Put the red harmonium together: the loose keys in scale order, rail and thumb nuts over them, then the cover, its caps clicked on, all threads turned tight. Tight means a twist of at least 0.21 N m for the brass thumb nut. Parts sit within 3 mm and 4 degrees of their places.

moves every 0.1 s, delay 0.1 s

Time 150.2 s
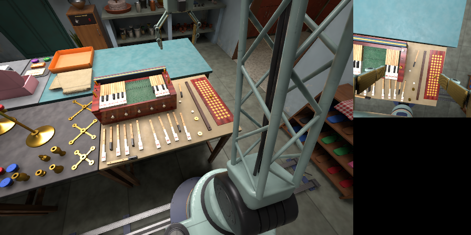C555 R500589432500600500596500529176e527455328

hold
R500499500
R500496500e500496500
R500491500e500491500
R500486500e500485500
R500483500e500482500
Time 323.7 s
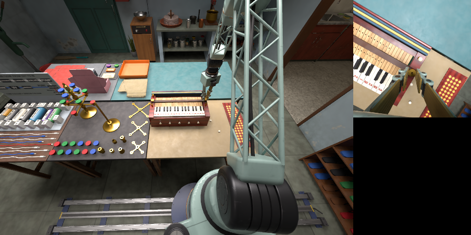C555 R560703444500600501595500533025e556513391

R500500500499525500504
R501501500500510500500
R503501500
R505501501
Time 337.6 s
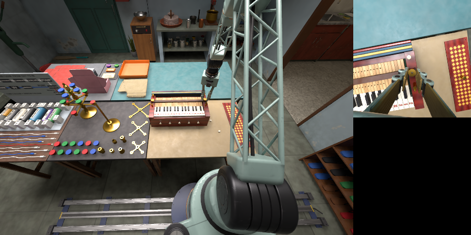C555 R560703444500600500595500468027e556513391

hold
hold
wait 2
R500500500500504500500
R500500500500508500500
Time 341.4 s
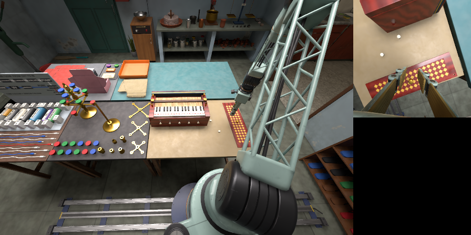C555 R621719418499600500539501592042e604522384

R536520484501469499500
R530523487500475498500
R519524492500483498500
R509522497500491498500
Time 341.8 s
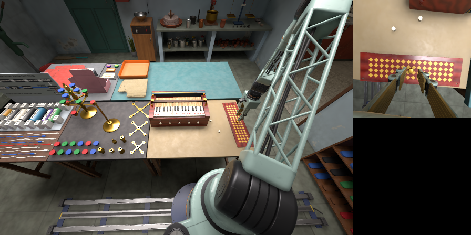C555 R635728412499600500499500600042e618530382

R503514498
hold
R500501500
hold
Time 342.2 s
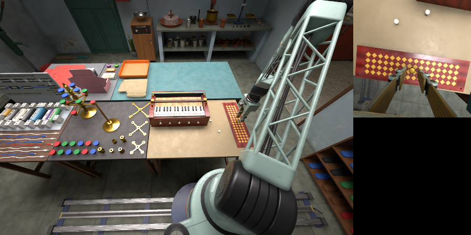C555 R636733412500600500494500600042e620535383

hold
R500506500
R500511500
R500516500
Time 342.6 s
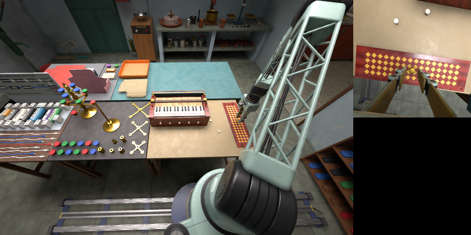C555 R636736412500600500494500600042e620537384

R499516500
R500513500
R500509501
R500504500
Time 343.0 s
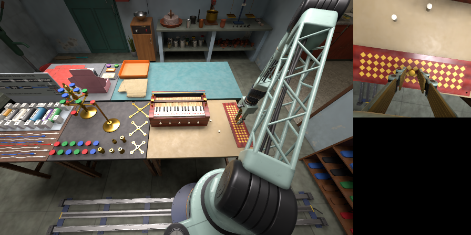C555 R636741412500600500494500600042e621542386

hold
hold
R500500499500501501470
hold
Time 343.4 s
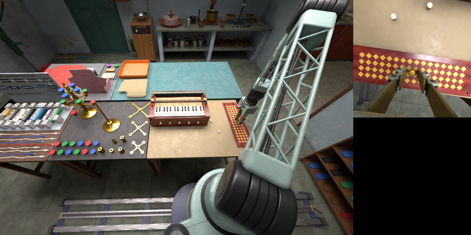C555 R636741412500600500495500600042e621542386

R500500500500500500500
hold
hold
hold
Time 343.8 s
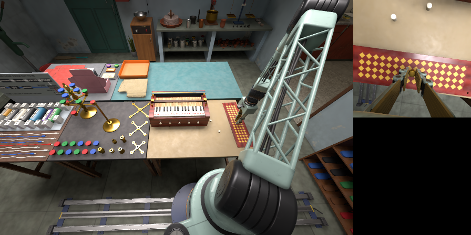C555 R636741412500600500495500600023e621542386

hold
R500496500
R500490500
R500482500
R500476500
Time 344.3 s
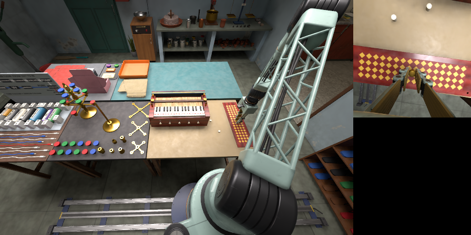C555 R636739412500600500495500600022e621539385

R498464501500501500500
R494453502499502500500
R489446503499503500500
R485446504499505501500
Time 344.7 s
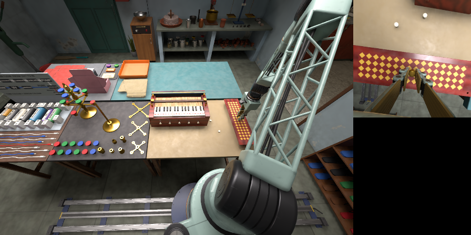C555 R634723412501600501497499600022e615523380

R479449505499507501500
R473451507500509501500
R465457508499512501500
R460463510499513501500
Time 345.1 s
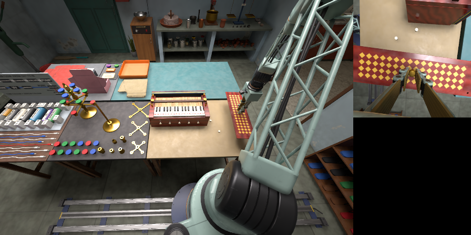C555 R627705414500600501507499600022e607510375

R456470511499514501500
R452477512500515501500
R450483512500517501500
R448488513500517501500
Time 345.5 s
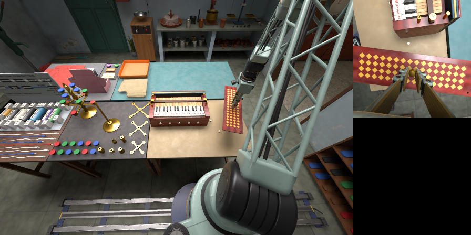C555 R609692418501600500528500596022e591499373

R447493512500518501500
R447497513500518501500
R448498513500517502500
R448498513500517502500
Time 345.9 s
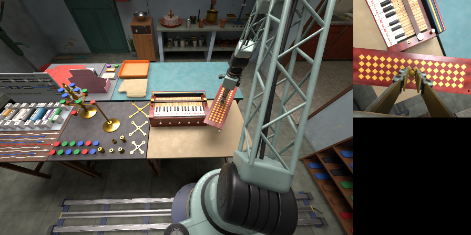C555 R587688423502600500552499585022e575496376

R447498512501517502500
R447499512501517501500
R447498513500517501500
R447498513500517501500
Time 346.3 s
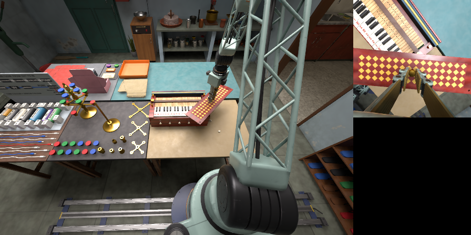C555 R563688429501600500575499567022e555496379

R447498513500517502500
R448499512501517502500
R448499513501517502500
R447498513501517501500
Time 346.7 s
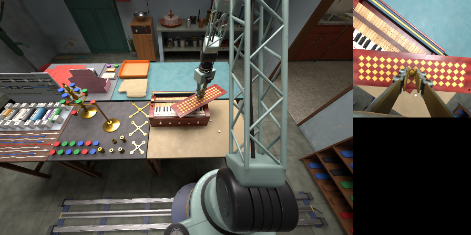C555 R541687434501600500589499545022e540498381

R447498513500517501500
R448498513501517501500
R449498513501517502500
R452498511501515502500
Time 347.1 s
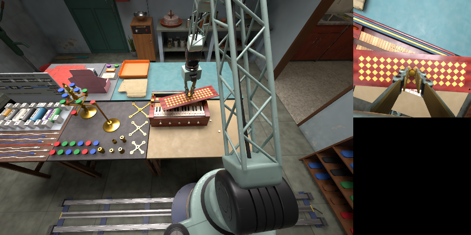C555 R519687439501600500598499520022e525500381

R461501509501512501500
R472505507501509501500
R485509504
R495511501500501502500
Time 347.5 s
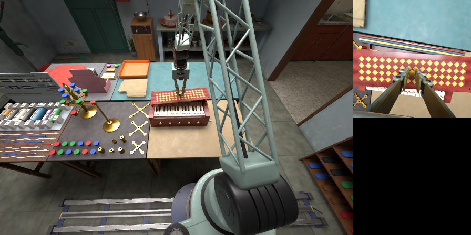C555 R505687443502600500600498504022e517503381

R500508500
hold
hold
hold
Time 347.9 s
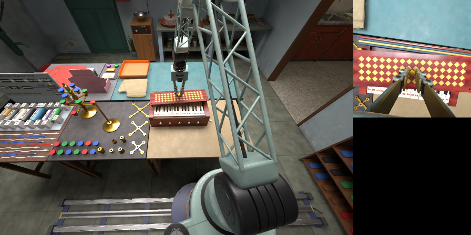C555 R503691443500600500600500503022e517505383

R500499500500501500500
R500499499500505500500
R501499499500507500500
R501499500500505500500
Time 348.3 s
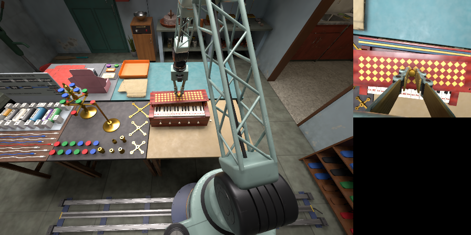C555 R503691443500600500600500500022e517505383

R500499500
hold
R500501500
R500503500
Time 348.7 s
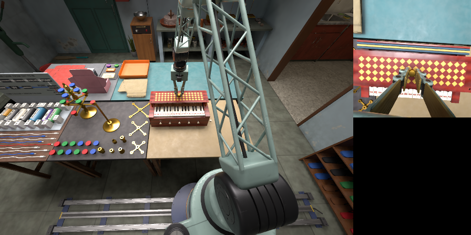C555 R503691443500600500600500495022e517505383

R500505500
R500505500
R500504500
R500504500
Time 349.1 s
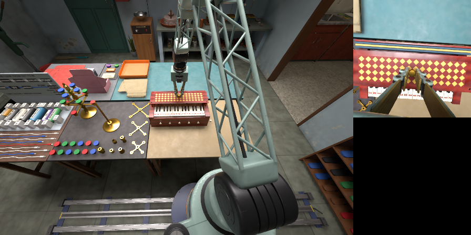C555 R503693443500600500600500495022e517507384

R500505500
R500505500
R500505500
R500504500
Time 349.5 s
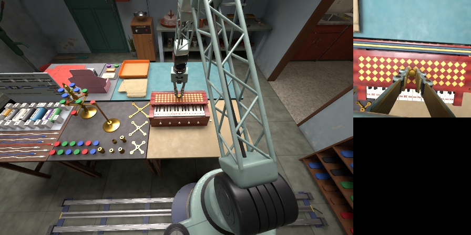C555 R503695443500600500600500495022e517509385

R500504500
R500503500
hold
R500499500
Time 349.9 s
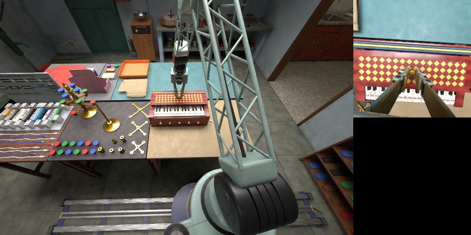C555 R503696443500600500600500495022e516510386

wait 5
R500499500500500500519
R500500499
hold
hold
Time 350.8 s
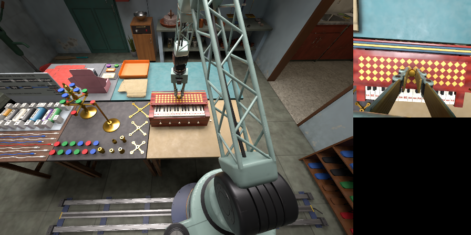C555 R503697443500600500600500495030e516509386

hold
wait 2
R500495500
R500487500
R500483500
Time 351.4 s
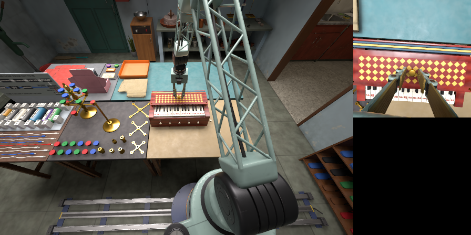C555 R503695443500600500600500495042e517508385

R501485500500500500492
R505488498500498500500
R512487496500494500500
R523489492500488500500
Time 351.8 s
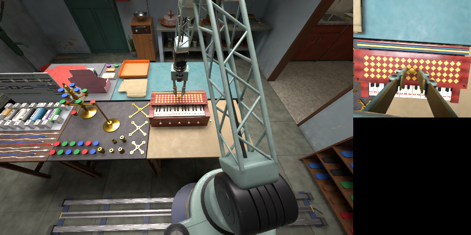C555 R504690442500600500600500496034e518504382

R534496488500482500500
R543503483499477500500
R547504482499475499500
R548503482500474499500
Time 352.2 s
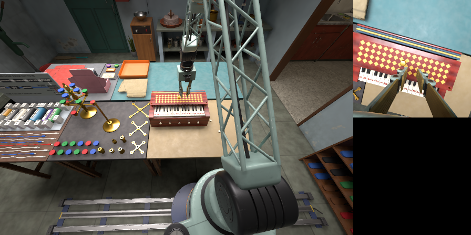C555 R517688438499600500598501520034e526500381

R548503482500474499500
R548503481499474499500
R548503481499474499500
R548503482499474499500
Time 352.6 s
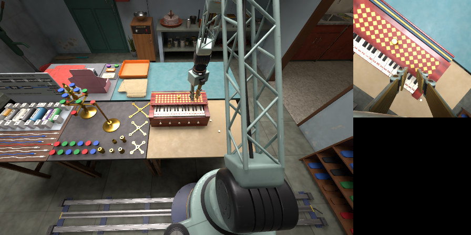C555 R537689430499600501583500555034e540497380

R548503481499474499500
R548505482500475498500
R547508482500475498500
R544516483499476499500
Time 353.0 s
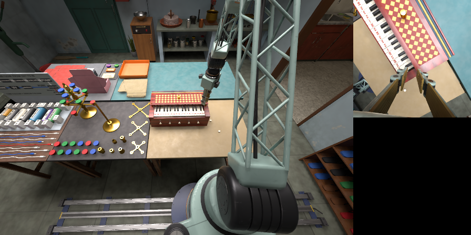C555 R560691422499600501554500584034e559496379

R540527485499478499500
R532539488499483499500
R521547492500488498500
R511554495500493498500
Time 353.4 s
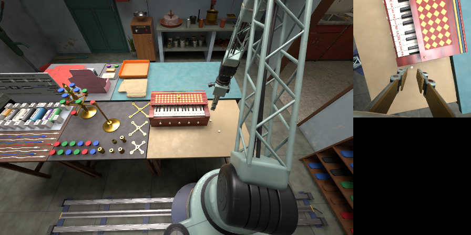C555 R575703416498600500527501596034e571507386

R504558498
R501555500
R500550500
R499540501
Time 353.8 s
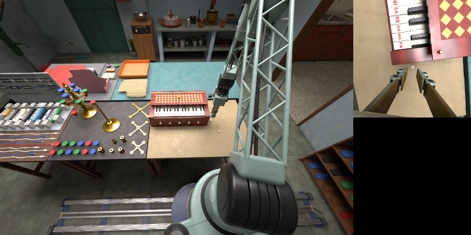C555 R577726415499600499523501597034e574528397

R499529500
R499515501
R500505500
hold
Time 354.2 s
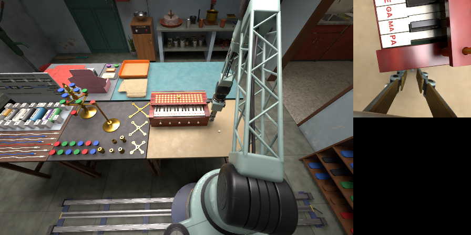C555 R577737415500600499523501597034e574535400

hold
R500501500
R499508500
R500514500
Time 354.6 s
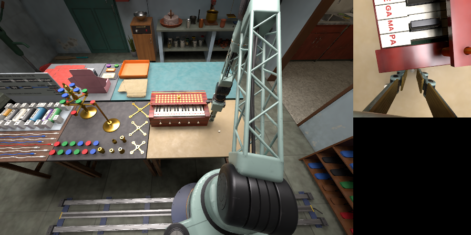C555 R577737415500600500523500597034e574536401

R500516501
R500512500501500500474
R499506500
R500502499
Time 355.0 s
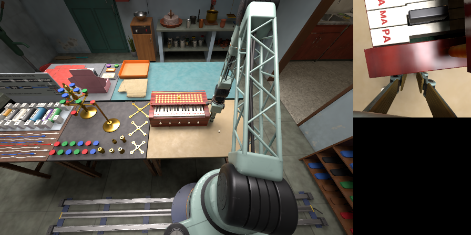C555 R577743415500600500523500597034e574541402

hold
hold
hold
hold
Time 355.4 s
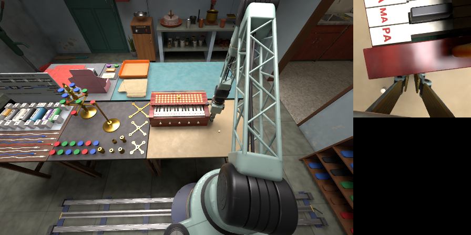C555 R577743415500600501523499597017e575541402

R500496500
R500490500
R500483500
R500477501
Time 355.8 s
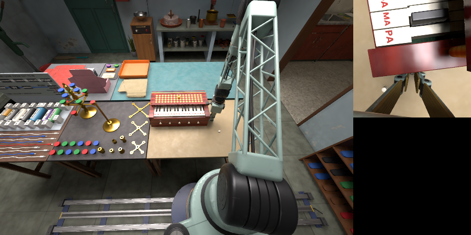C555 R577739415500600501523499597017e574537401

R499466501499501500500
R498455501499502500500
R498447501499504500500
R497446503499506501500
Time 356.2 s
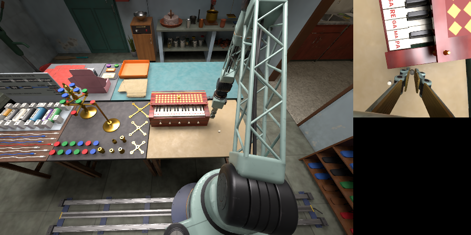C555 R576722416501600502526498596017e572521394

R496445504498508501500
R493446506498512501500
R490450510499518500500
R487456513499524500500
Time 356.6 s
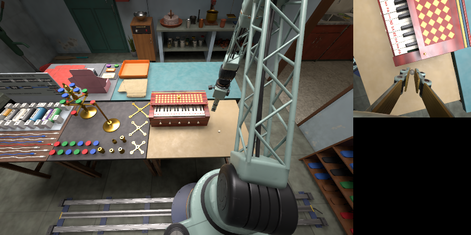C555 R574702417500600501539499592017e569506385

R484469516499530500500
R482482518499535501500
R481492519500536501500
R481496519500535500500
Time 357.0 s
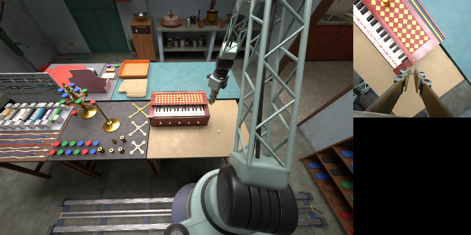C555 R567690425500600500580500561017e561497379

R483499516500530500500
R487503513501524500500
R493509507501514501500
R497511503501506501500
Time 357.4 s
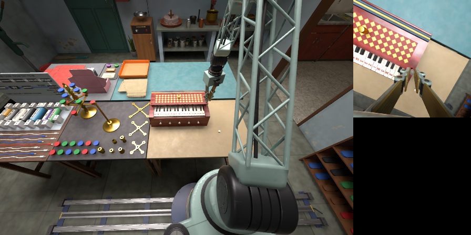C555 R561691430501600499596500530017e557499382

R499509501
hold
hold
hold
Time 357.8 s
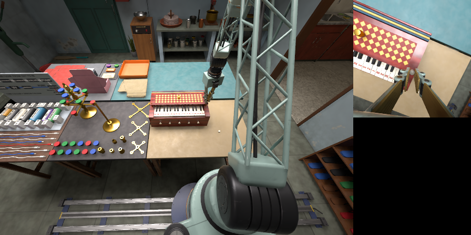C555 R561693430500600500596500528017e557501383

hold
R500501500
R500503500
R500505500
R500506500
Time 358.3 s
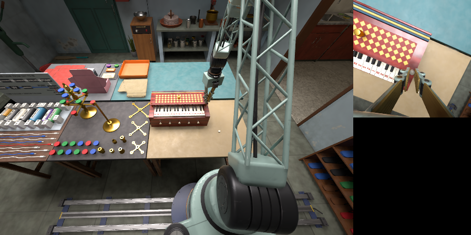C555 R561694430500600500596500528017e557501383

R500506500
R500506500
R500505500
R500506500
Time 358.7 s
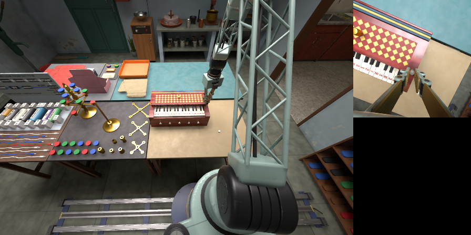C555 R561696430500600500596500528017e557503384

R500508500
R500511500
R500513500
R500501501
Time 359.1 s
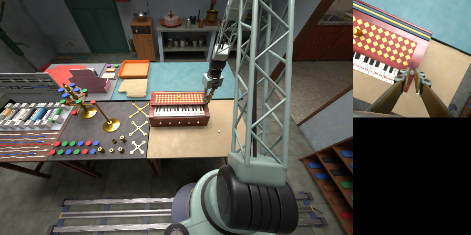C554 R561697431500600500596500528016e557504385

hold
R500501500
hold
hold
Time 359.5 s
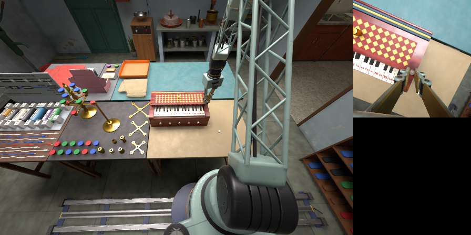C555 R561696430500600500596500528016e557503384

hold
R500499500
R500497500
hold
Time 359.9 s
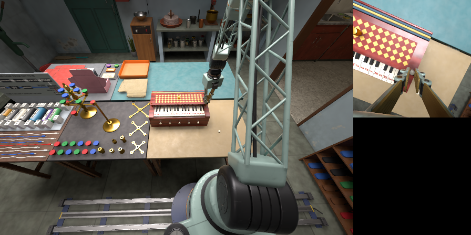C555 R561697430500600500596500528016e557503384

hold
R500500500
hold
hold
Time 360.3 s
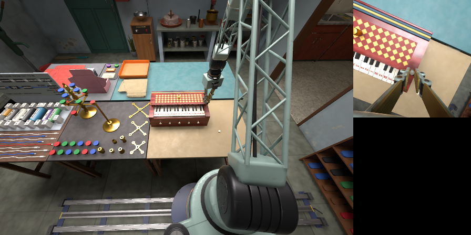C555 R561697430500600500596500528016e557503384

hold
R500500500500500500510
hold
hold
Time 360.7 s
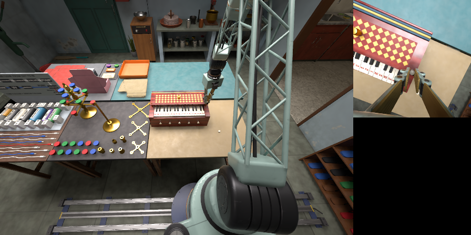C555 R561697430500600500596500528018e557503384

hold
R500498500
R500492500
R501487499500500500507
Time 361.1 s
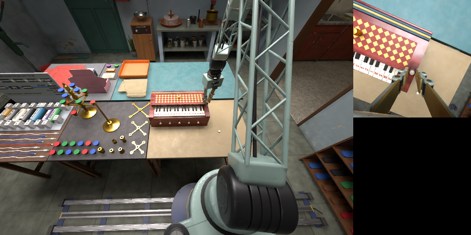C555 R561696430500600500596500528027e557502384

R502484497500501500500
R506486492
R511494484500503500500
R518504475500504500500
